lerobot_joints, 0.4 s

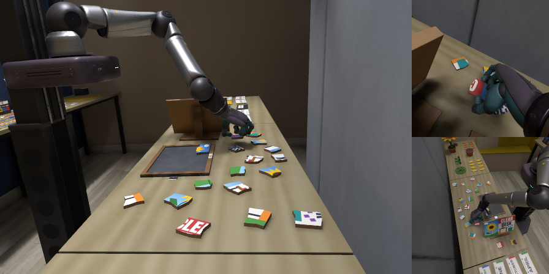R joints -48 90 -48 98 -30 -53 95, 564 135 26, -1 30 -95, 100 6 0, 25, tips 16 19 107, 16 73 108, 6 44 69, -10 40 61, -21 39 55. Torso joints 797. Base. Camera 580 -870 319, -13 95 -27, 99 11 -7
{"j1.pos": -48.0, "j2.pos": 90.2, "j3.pos": -48.1, "j4.pos": 98.0, "j5.pos": -29.5, "j6.pos": -52.9, "j7.pos": 94.5, "grip.pos": 26, "thumb_x.pos": 16.2, "thumb_y.pos": 19.1, "thumb_z.pos": 107.0, "index_x.pos": 16.4, "index_y.pos": 73.3, "index_z.pos": 107.9, "middle_x.pos": 6.0, "middle_y.pos": 43.9, "middle_z.pos": 68.6, "ring_x.pos": -9.8, "ring_y.pos": 40.1, "ring_z.pos": 60.7, "little_x.pos": -21.2, "little_y.pos": 39.1, "little_z.pos": 55.1, "t1.pos": 796.6, "forward.pos": 0.0, "left.pos": 0.0, "turn_left.pos": 0.0}

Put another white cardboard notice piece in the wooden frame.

{"j1.pos": -57.2, "j2.pos": 84.0, "j3.pos": -41.3, "j4.pos": 105.7, "j5.pos": -6.5, "j6.pos": -17.8, "j7.pos": 111.9, "grip.pos": 10, "thumb_x.pos": 16.2, "thumb_y.pos": 26.1, "thumb_z.pos": 105.0, "index_x.pos": 17.4, "index_y.pos": 65.3, "index_z.pos": 105.8, "middle_x.pos": 6.0, "middle_y.pos": 43.9, "middle_z.pos": 64.7, "ring_x.pos": -9.8, "ring_y.pos": 41.1, "ring_z.pos": 57.8, "little_x.pos": -20.3, "little_y.pos": 40.4, "little_z.pos": 52.5, "t1.pos": 797.4, "forward.pos": 0.1, "left.pos": 0.0, "turn_left.pos": 0.0}
